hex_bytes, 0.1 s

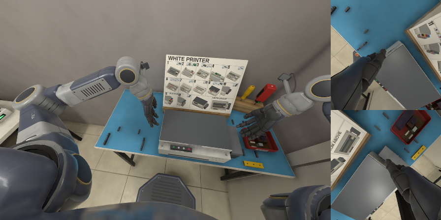R 292 393 243, -85 51 12, 50 86 -7, 18, tips 55 104 75, 25 125 114, 5 149 106, -17 137 106, -40 123 85. L 10 394 285, 85 51 -12, 50 -86 -7, 22, tips 55 -104 74, 26 -133 107, 5 -148 107, -17 -125 114, -39 -121 88. Base. Camera 1430, 0 80 60, 100 0 0

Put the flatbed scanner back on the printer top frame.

73677975C800800800B6180080080080481B7E880080080080080080080080080073C88C755800800800B3B8008008008008008007F87F27F08037F37F7800800800800800800
